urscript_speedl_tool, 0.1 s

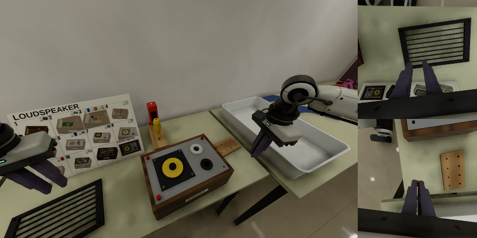R 293 390 273, 1 100 0, -14 0 99, 5. L -349 356 141, 0 100 0, -86 0 -50, 24. Base. Camera 1305, 0 63 77, 100 0 0

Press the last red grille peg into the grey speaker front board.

speedl(in_tool([0.205, -0.042, -0.072, 0.00, -0.03, -0.07]), a=5) # right
rq_move(255) # right
speedl(in_tool([0.000, 0.000, 0.000, 0.00, 0.00, 0.00]), a=5) # left
rq_move(207) # left
set_base([0.000, 0.000, 0.00])
